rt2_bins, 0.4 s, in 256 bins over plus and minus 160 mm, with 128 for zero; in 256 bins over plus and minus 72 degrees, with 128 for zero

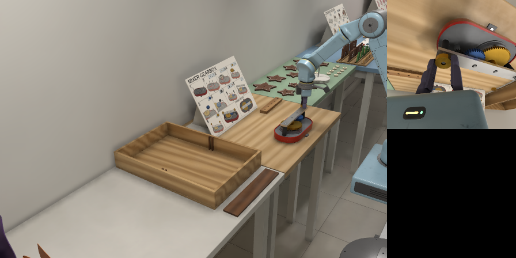R 503 -48 956, -1 0 -100, -55 83 1, 29. Base. Camera -121 1568 1702, 56 -70 -46, -79 -61 -4

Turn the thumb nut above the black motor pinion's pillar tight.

0 137 129 128 128 127 43 185 128 128 128
